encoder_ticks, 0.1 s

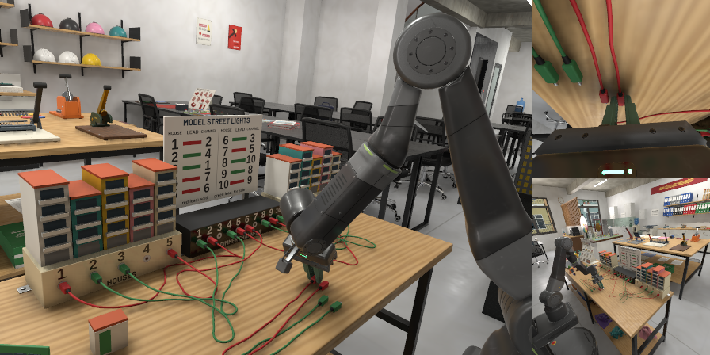R joints -20 39 108 -42 47 133, 491 -8 19, 9 -49 -87, 98 18 0, 12. Torso joints 323. Base. Camera 50 663 466, 66 -71 -26, -71 -70 8
1816,2491,3282,1568,2583,3564,12,323,0,0,2048

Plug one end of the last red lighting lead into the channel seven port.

1818,2440,3275,1581,2608,3483,0,323,0,0,2048
